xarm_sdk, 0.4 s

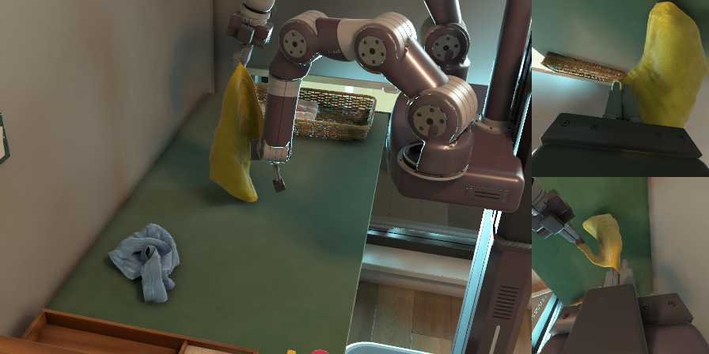R 532 -144 1121, 27 2 -96, 96 -3 27, 6. L 449 -111 913, 26 -81 -53, 95 31 0, 6. Base. Camera 127 1312 1744, 19 -83 -53, -97 -24 2
right.set_servo_cartesian([532.4, -144.4, 1120.9, 164.5, -1.8, 88.5])
right.set_gripper_position(54)
left.set_servo_cartesian([449.5, -110.5, 913.4, -179.8, 58.1, 108.3])
left.set_gripper_position(55)
base.move(0.0, 0.0, 0.0)

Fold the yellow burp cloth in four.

right.set_servo_cartesian([532.5, -144.1, 1121.0, 164.6, -1.8, 88.5])
right.set_gripper_position(28)
left.set_servo_cartesian([449.5, -110.5, 913.3, -179.7, 58.0, 108.3])
